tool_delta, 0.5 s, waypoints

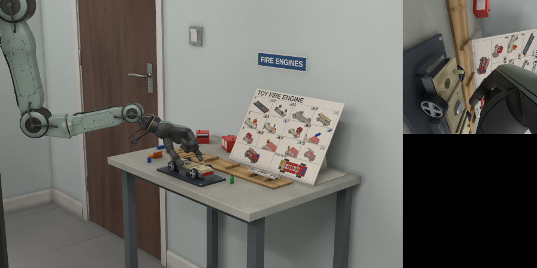R -43 587 1999, 50 65 -57, 76 -2 65, 43, tips 19 13 149, 20 99 150, 8 52 89, -13 49 79. Base. Camera 648, 0 24 97, 100 0 0

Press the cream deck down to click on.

R491465493501500500501t500500500i500500500m500500500 B500500500
